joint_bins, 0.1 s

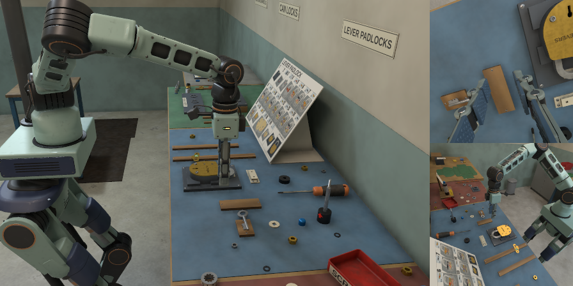R joints 69 54 71 100 -56 69 22, 493 -191 92, 0 -1 -100, 5 100 -1, 40. Torso joints 363. Base. Camera 362 -1042 590, 11 90 -43, 99 -12 1

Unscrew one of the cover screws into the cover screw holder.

126 120 122 133 136 120 169 74 128 128 128 128
